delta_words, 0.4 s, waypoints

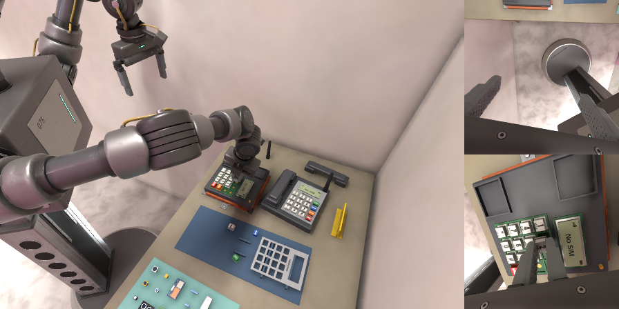R 8 683 566, -15 97 17, 87 21 -45, 13. L -249 360 651, 0 100 0, -62 0 -79, 110. Base. Camera 754, -1 71 70, 100 1 0

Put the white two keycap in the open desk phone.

R down 6 tipaway 1 ccw 1 close 2 L near 2 B500500500
